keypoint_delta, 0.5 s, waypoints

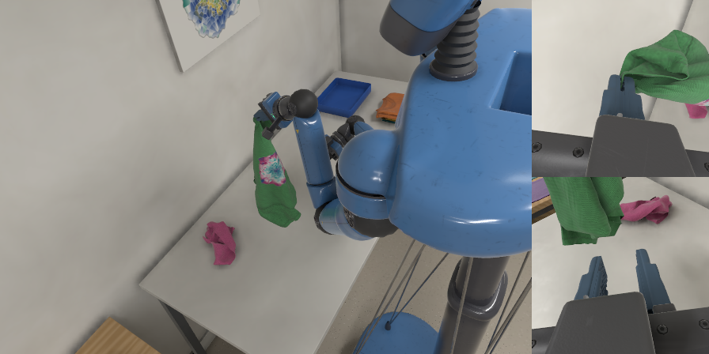R 8 1034 1152, -81 36 -46, -49 2 87, 34. L -131 690 1018, -59 50 63, 46 85 -24, 2. Base. Camera 2086, -11 68 73, 99 16 0

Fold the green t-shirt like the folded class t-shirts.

R440512531543461452519461433 L500500500497496501502504499 B500500500
